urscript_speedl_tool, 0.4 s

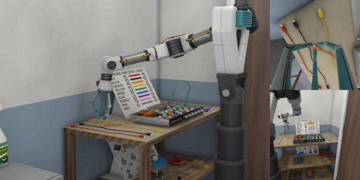R -176 458 2097, -11 99 -1, 99 11 8, 22, tips 0 -18 199, 15 8 200, -15 9 199. Base. Camera 1345, 0 15 99, 100 0 0

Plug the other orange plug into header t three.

speedl(in_tool([0.000, 0.000, 0.002, 0.00, 0.00, 0.00]), a=5)
rq_move(222)
set_thumb([0.000, 0.000, 0.000])
set_index([0.000, 0.000, 0.000])
set_middle([0.000, 0.000, 0.000])
set_base([0.000, 0.000, 0.000])
